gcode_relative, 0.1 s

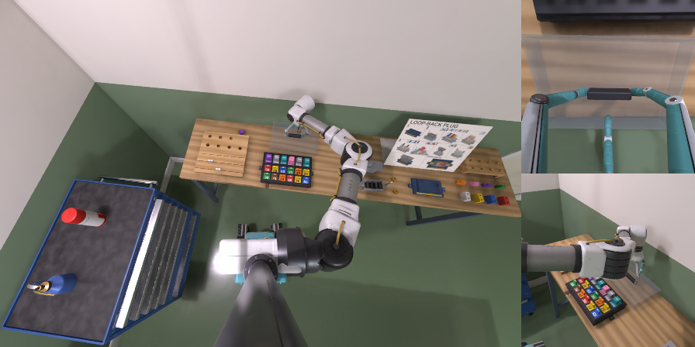R 717 -236 51, 10 -1 -99, 62 79 5, 75, tips 0 -48 199, 42 29 199, -28 16 198. Base. Camera 36 -9 1110, 36 0 -93, -1 -100 0

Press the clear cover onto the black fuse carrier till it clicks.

G91 G1 X0.0 Y0.0 Z0.0 A0.0 B0.0 C0.0 S63.8
M100 (thumb) 0.0 -1.6 0.5
M100 (index) 2.1 0.9 0.6
M100 (middle) -2.3 1.3 0.5
